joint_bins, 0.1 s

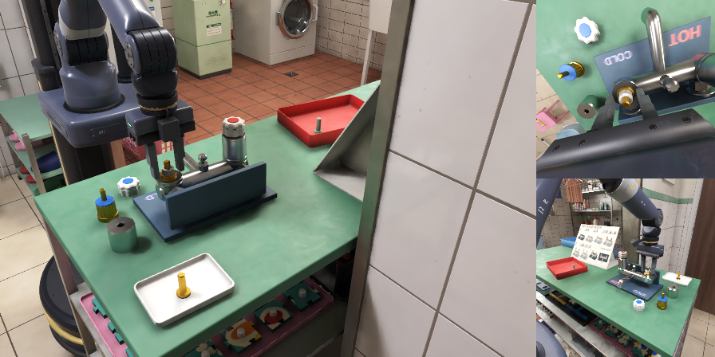R joints 5 46 70 0 64 -2, 589 -47 110, 0 1 -100, 6 100 1, 40. Torso joints 525. Base. Camera 1280 -358 552, -66 53 -54, 63 78 1

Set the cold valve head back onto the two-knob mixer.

128 128 128 128 128 128 118 128 128 128 128
